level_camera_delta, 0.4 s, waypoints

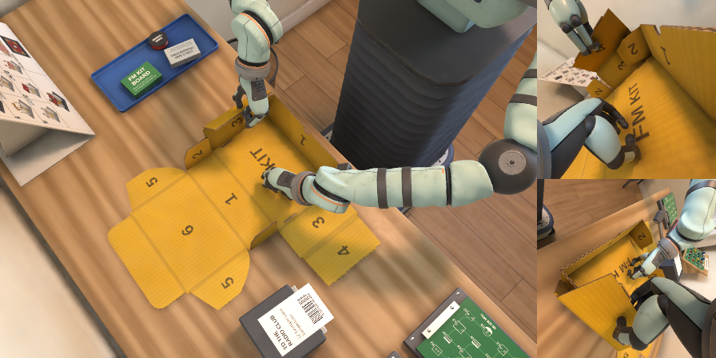R -67 872 521, -51 86 8, 44 34 -83, 4, tips 13 24 93, 17 37 89, 5 43 58. L 7 979 393, -12 99 1, 84 11 -52, 5, tips 15 -27 90, 15 -53 92, 5 -37 62. Base. Camera 979, -1 92 40, 100 1 0

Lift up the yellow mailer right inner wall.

R474497525488492477503t500498500i500501500m500500501 L500511499500500500503t499504504i500502499m500500500 B500500500
